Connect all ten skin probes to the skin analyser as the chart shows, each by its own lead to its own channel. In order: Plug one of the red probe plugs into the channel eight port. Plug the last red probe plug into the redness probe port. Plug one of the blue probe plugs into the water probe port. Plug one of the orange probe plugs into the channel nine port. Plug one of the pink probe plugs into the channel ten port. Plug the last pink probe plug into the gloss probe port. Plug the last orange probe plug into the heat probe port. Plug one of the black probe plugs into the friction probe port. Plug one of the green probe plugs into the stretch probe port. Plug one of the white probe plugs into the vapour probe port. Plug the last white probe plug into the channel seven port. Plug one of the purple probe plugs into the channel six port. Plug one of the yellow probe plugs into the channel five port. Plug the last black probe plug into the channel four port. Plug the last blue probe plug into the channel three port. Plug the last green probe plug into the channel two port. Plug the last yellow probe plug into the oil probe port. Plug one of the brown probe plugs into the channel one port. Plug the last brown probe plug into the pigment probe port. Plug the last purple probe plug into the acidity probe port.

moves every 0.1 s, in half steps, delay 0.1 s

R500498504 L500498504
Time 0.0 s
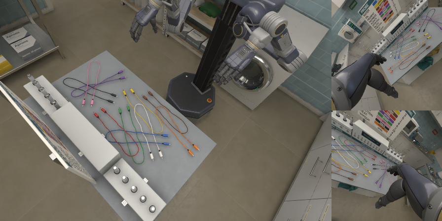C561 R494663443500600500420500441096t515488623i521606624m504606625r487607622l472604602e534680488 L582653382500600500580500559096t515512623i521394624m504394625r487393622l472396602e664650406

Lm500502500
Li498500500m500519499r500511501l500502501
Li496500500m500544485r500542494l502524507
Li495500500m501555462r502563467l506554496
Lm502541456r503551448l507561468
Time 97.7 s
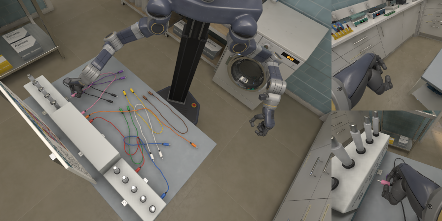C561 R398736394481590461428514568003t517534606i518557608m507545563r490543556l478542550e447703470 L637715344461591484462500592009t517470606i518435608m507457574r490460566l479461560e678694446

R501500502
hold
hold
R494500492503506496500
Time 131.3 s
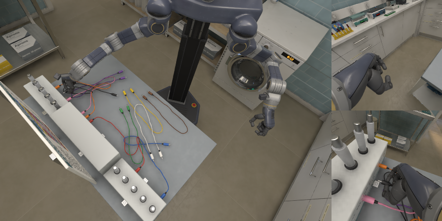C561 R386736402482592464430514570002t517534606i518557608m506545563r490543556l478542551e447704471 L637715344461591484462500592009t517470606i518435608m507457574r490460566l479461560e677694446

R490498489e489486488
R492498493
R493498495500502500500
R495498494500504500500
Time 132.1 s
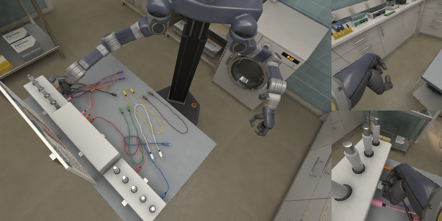C561 R383736398482592466432514572002t515534606i519557608m506545563r490543556l478542551e445700465 L637715344461590484462500592009t517470606i518435608m507457574r490460566l479461560e678694446

Rt502511495i502489493
Rt503512494i503487492
Rt503513494
R499500498498500501500t503515492i503485490
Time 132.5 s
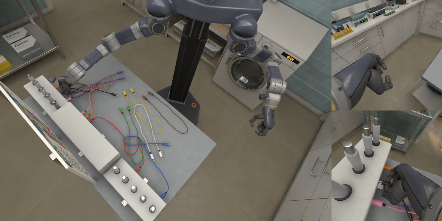C561 R383736398482592466432514572002t515534606i518557608m506545563r490543556l478542551e445700465 L637715344461590484462500592009t517470606i518435608m507457574r490460566l479461560e678694446

R496500497498506501500t504520488i504481486
R493498495500510500500t504521487i505480485
R491498491500512500500
R492498493500514500500
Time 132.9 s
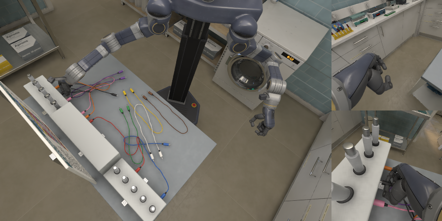C561 R383736397480592466436514575002t515534606i519557608m506545563r490543556l478542551e444699464 L637715344461590484462500592009t517470606i518435608m507457574r490460566l479461560e678694446

R489498492498512501500
R487498493499510503500
R487498491501508502500
R486498489500508500500
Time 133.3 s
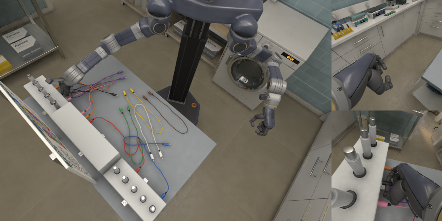C561 R382736397477592468442513581001t513535606i518557609m506545563r490543556l478542551e444698460 L637715344460590484462500592009t517470606i518435608m507457574r490460566l479461560e678694446

R486498489
R486498489498502501500
R488496490t510520489i505479485
hold
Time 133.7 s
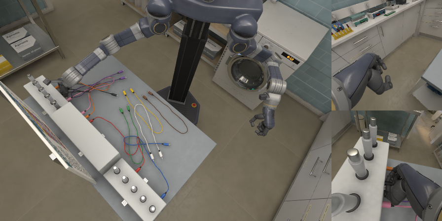C561 R381736396477592469445514583000t511536605i518557608m506545563r490543556l478542551e444697457 L637715344461590484462500592009t517470606i518435608m507457574r490460566l479461560e678694445

R495496498498496501500
R499496503498488501500
R503496505501482502500
R505498509501480502500
